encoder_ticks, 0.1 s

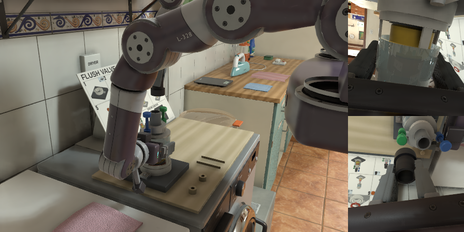R joints -18 27 25 85 -2 32 2, 505 -48 1137, 17 4 -99, -30 95 -1, 30. L joints 1 88 12 67 -87 -75 13, 491 -16 956, 13 -96 -25, 99 13 0, 84. Torso joints 903. Base. Camera 85 666 1339, 43 -83 -35, -89 -46 2
1844,2359,2337,3017,2028,2415,2070,30,2062,3048,2189,2812,1058,1200,2197,84,903,0,0,2048

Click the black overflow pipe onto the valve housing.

1802,2376,2349,3014,2040,2391,2052,0,2061,3051,2188,2810,1058,1203,2194,75,902,0,0,2048
